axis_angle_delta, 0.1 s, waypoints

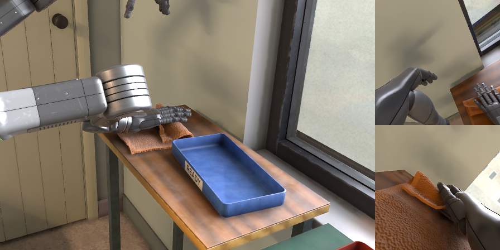R 588 35 -21, 57 3 -82, 82 4 57, 29, tips 56 104 74, 27 144 96, 5 153 102, -17 145 97, -40 122 85. L 568 108 326, 2 0 -100, -99 -13 -2, 96, tips 15 12 123, 21 -106 124, 4 -106 125, -13 -107 122, -28 -104 102. Camera 139 -1012 534, 41 81 -41, 90 -43 4

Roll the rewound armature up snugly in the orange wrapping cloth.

right position: -4.5 -0.4 -0.5; rotation: -0.41 0.91 -0.09 1.5; gripper: 3.0; thumb: -0.2 -0.1 0.4; index: 0.0 -0.1 0.1; middle: 0.0 0.0 0.1; ring: -0.1 -0.1 0.1; little: 0.0 0.0 0.0
left position: 0.0 0.0 0.0; rotation: 0.29 0.64 -0.71 0.3
